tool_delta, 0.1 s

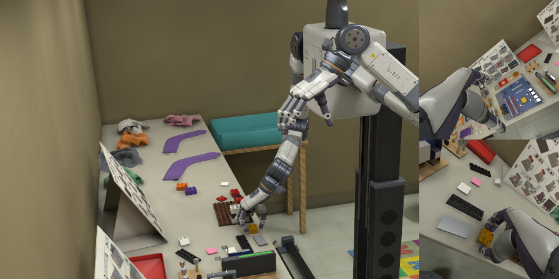R 88 927 1652, 0 100 0, -99 0 -10, 40, tips 15 19 124, 24 74 125, 6 74 125, -10 40 66, -21 39 59. L 203 411 1206, 0 100 0, 99 0 17, 96, tips 15 12 123, 21 -106 124, 4 -106 125, -13 -107 122, -28 -104 102. Base. Camera 948, -2 34 94, 100 7 0

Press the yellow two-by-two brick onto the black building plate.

R500500500500500500486t501507499i500496499m500497499r500500500l500501499 B500500500
